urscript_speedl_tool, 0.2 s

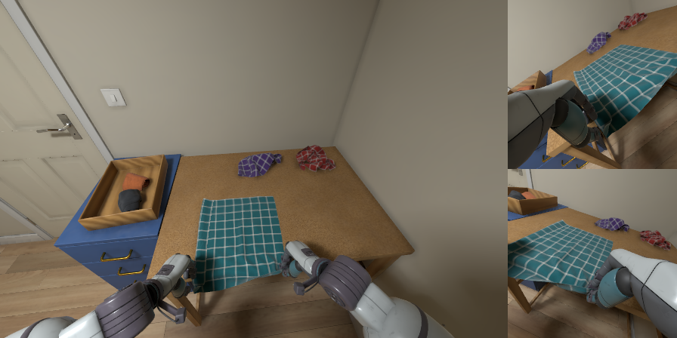R 105 676 258, -29 96 -4, -13 0 99, 0, tips 20 51 153, 30 63 155, 6 60 154. L -210 676 221, 8 100 4, -2 4 -100, 18, tips 21 -39 153, 30 -78 154, 6 -78 154. Base. Head -6 41. Camera 1507, 0 66 75, 100 0 0

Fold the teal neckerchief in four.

speedl(in_tool([0.000, 0.000, 0.000, 0.00, 0.00, 0.00]), a=5) # right
rq_move(255) # right
set_thumb([0.000, 0.000, 0.000]) # right
set_index([0.000, 0.000, 0.000]) # right
set_middle([0.000, 0.000, 0.000]) # right
speedl(in_tool([0.000, 0.000, 0.000, 0.00, 0.00, 0.00]), a=5) # left
rq_move(202) # left
set_thumb([-0.001, 0.017, 0.000]) # left
set_index([0.000, -0.008, 0.000]) # left
set_middle([0.000, -0.009, 0.000]) # left
set_base([0.000, 0.000, 0.00])
set_head([0.00, 0.00])
